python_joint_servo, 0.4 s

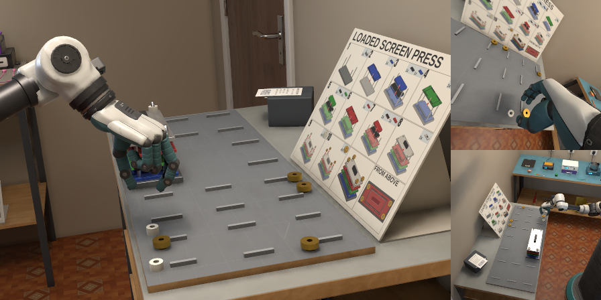R joints 15 30 94 7 -80 40, 494 -469 963, 0 1 -100, 77 -64 0, 33, tips 15 23 125, 24 71 126, 6 70 126, -10 40 66, -21 39 60. Torso joints 442. Base. Camera 91 -1352 1327, 50 80 -32, 83 -55 -7
arm.servo_j([0.262, 0.532, 1.636, 0.126, -1.389, 0.698])
arm.gripper.move(0.033)
arm.move_thumb(0.015, 0.023, 0.125)
arm.move_index(0.024, 0.071, 0.126)
arm.move_middle(0.006, 0.070, 0.126)
arm.move_ring(-0.010, 0.040, 0.066)
arm.move_little(-0.021, 0.039, 0.060)
torso.move(0.442)
base.move(0.000, 0.000, 0.000)

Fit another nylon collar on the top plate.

arm.servo_j([0.232, 0.488, 1.548, 0.078, -1.271, 0.701])
arm.move_thumb(0.015, 0.023, 0.124)
